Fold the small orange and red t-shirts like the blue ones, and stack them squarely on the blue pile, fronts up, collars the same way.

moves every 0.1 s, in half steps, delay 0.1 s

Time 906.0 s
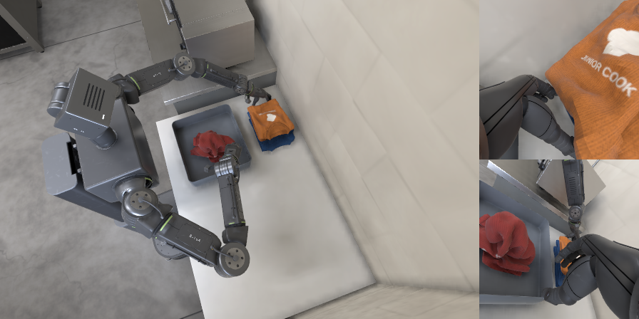C567 R480750361501599514510486599044t513511604i518567605m503568605r490568602l477569592e484707257 L514793454505599487407500464081t512511603i517413605m503410606r490410603l477415587e429707442

L506496477i501497499e504506493
L506496477e501508494
L504498476e501510494
L504498476i501500500e501508494
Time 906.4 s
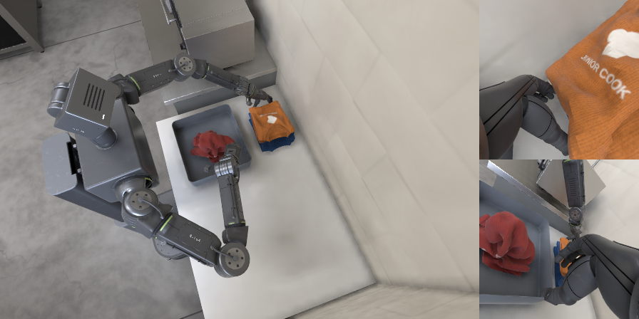C567 R480750361501599514510486599044t513511604i518567605m503568605r490568602l477569592e484707257 L516793450505599487407500464081t512511603i518409604m503410606r490410603l477415587e430707441

L504498476i500501501
L504498476i500502501
L502496482
hold
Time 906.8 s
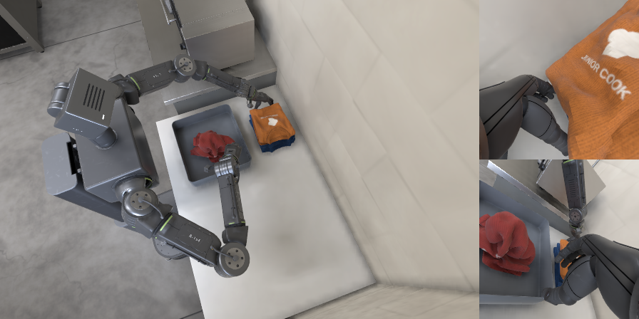C567 R480750361501599514510486599044t513511604i518567605m503568605r490568602l477569592e484707257 L517793447505599487407500464081t512511603i518410604m503410606r490410603l477414587e430708440

Li500501500
L497498497
hold
hold
